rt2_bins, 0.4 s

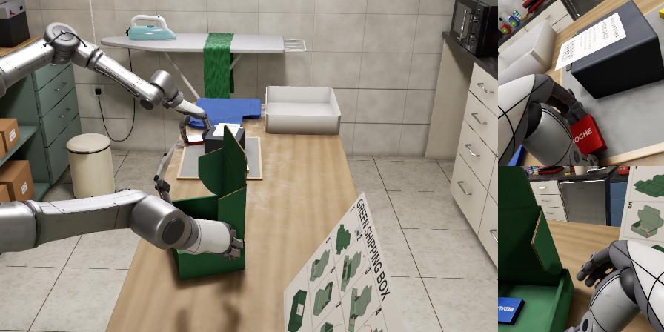R 678 -297 127, -5 67 -74, 99 -5 -11, 69, tips 12 8 134, 25 93 135, 6 93 135, -11 94 132. L 745 513 25, 0 0 -100, -100 -3 0, 47, tips 13 -17 134, 25 -81 136, 7 -81 136, -11 -81 132. Base. Camera 562 -1269 792, 19 88 -44, 98 -20 1

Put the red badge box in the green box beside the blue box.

0 128 128 128 128 128 128 84 128 128 128 128 128 128 128 128 128 128 128 128 128 128 128 128 128 128 179 128 118 126 128 135 127 128 129 127 128 128 128 128 128 128
